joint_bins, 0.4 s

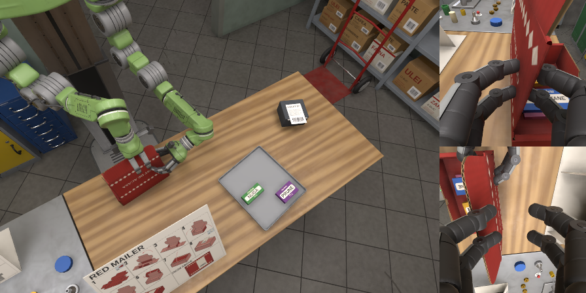R joints -26 37 77 2 49 -139 74, 595 38 1133, 15 1 -99, 99 7 15, 36, tips 18 -26 147, 18 26 146, -18 26 146, -18 -22 146. L joints 14 8 69 7 110 -120 32, 580 79 992, 7 -94 -34, -100 -7 -1, 3, tips 19 21 143, 18 2 143, -18 -1 143, -18 17 143. Torso joints 724. Base. Camera 1058 38 2009, -38 28 -88, 53 85 4

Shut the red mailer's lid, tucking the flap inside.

124 86 162 133 126 131 130 72 128 128 128 128 128 128 128 128 128 128 126 129 128 129 127 128 128 128 128 0 128 127 127 128 126 130 128 127 129 128 128 128 128 128 128 128
